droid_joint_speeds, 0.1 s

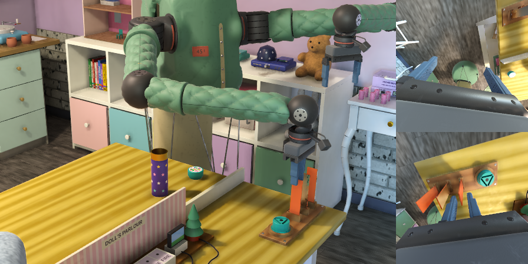R joints 84 24 -85 73 -96 91 -163, 944 -75 143, 0 0 -100, 52 -85 0, 24. L joints 103 52 -89 113 101 -97 62, 700 229 337, 0 0 -100, 0 -100 0, 110. Torso joints 595. Base. Camera 2237 -949 873, -86 37 -36, 39 92 1

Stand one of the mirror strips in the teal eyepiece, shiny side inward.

[0.00, 0.00, 0.00, 0.00, 0.00, 0.00, 0.00, 0.78, 0.00, 0.00, 0.00, 0.00, 0.00, 0.00, 0.00, 0.00, 0.000, 0.000, 0.000, 0.00]
